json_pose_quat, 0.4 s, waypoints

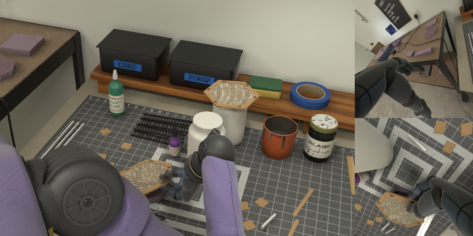R 347 -526 837, 78 49 -38, -32 -20 -93, 3, tips 17 30 106, 26 48 107, 7 48 107. L 509 -6 1053, 0 0 -100, -100 0 0, 83, tips 17 11 104, 26 -92 107, 7 -92 107. Camera -373 -161 1598, 72 -38 -58, -46 -89 2
{"right": {"position": [0.347, -0.526, 0.837], "rotation": [0.488, -0.727, 0.400, -0.271], "gripper": 0.003, "thumb": [0.017, 0.030, 0.106], "index": [0.026, 0.048, 0.107], "middle": [0.007, 0.048, 0.107]}, "left": {"position": [0.509, -0.006, 1.053], "rotation": [0.000, 0.707, -0.707, -0.002], "gripper": 0.083, "thumb": [0.017, 0.011, 0.104], "index": [0.026, -0.092, 0.107], "middle": [0.007, -0.092, 0.107]}}

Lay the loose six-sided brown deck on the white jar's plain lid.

{"right": {"position": [0.346, -0.526, 0.847], "rotation": [0.515, -0.708, 0.389, -0.287], "gripper": 0.000, "thumb": [0.018, 0.046, 0.100], "index": [0.026, 0.038, 0.102], "middle": [0.007, 0.042, 0.104]}, "left": {"rotation": [0.000, 0.707, -0.707, -0.001]}}
